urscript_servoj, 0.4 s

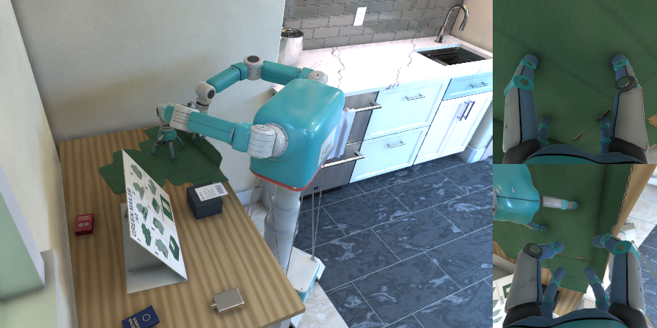R joints 93 18 -81 79 91 -67 -124, 462 78 916, 9 24 -97, -91 -38 -18, 48, tips 0 -31 123, 43 0 123, 0 30 123, -31 0 123. L joints 90 24 -107 52 113 -64 -84, 579 138 812, 0 0 -100, 56 83 0, 126, tips 0 73 123, 73 0 123, 0 -73 123, -73 0 123. Torso joints 420. Base. Camera -375 1232 1870, 35 -71 -62, -87 -49 7
servoj([1.6229, 0.3181, -1.4139, 1.3810, 1.5804, -1.1767, -2.1697]) # right
rq_move(157) # right
set_thumb([0.000, -0.031, 0.123]) # right
set_index([0.043, 0.000, 0.123]) # right
set_middle([0.000, 0.030, 0.123]) # right
set_ring([-0.031, 0.000, 0.123]) # right
servoj([1.5769, 0.4140, -1.8714, 0.9015, 1.9790, -1.1180, -1.4715]) # left
rq_move(0) # left
set_thumb([0.000, 0.073, 0.123]) # left
set_index([0.073, 0.000, 0.123]) # left
set_middle([0.000, -0.073, 0.123]) # left
set_ring([-0.073, 0.000, 0.123]) # left
set_torso([0.420])
set_base([0.000, 0.000, 0.0000])

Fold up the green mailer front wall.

servoj([1.6006, 0.3848, -1.4017, 1.3030, 1.6289, -1.2475, -2.3275]) # right
rq_move(174) # right
set_thumb([0.000, -0.027, 0.123]) # right
set_index([0.029, 0.000, 0.124]) # right
set_middle([0.000, 0.026, 0.123]) # right
set_ring([-0.027, 0.000, 0.123]) # right
servoj([1.5607, 0.4015, -1.8707, 0.8804, 1.9863, -1.1206, -1.4785]) # left
rq_move(17) # left
set_thumb([0.000, 0.068, 0.125]) # left
set_index([0.069, 0.000, 0.125]) # left
set_middle([0.000, -0.072, 0.123]) # left
set_ring([-0.070, 0.000, 0.125]) # left
set_base([0.000, 0.000, -0.0005])
